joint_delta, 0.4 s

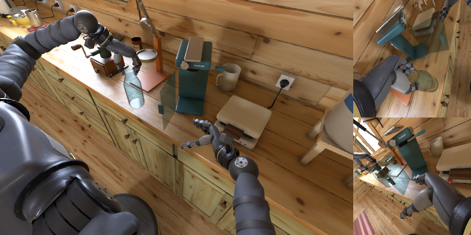R joints 10 83 -22 116 145 -35 -1, 435 -217 135, -20 88 -42, 97 22 0, 96, tips 15 -12 123, 21 106 124, 4 106 125, -13 107 122, -28 104 102. L joints 90 52 -69 114 88 -74 18, 499 141 215, 0 0 -100, -71 71 0, 36, tips 15 -19 125, 21 -71 126, 4 -69 125, -12 -64 122, -28 -66 109. Torso joints 705. Camera 116 -396 630, 53 40 -75, 60 -80 0

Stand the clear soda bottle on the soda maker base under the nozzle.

R503500499501497500505500t500500500i500500500r500500500 L547420478596464479680484t502482496i500512497m500505498r500500500l500500500 T499
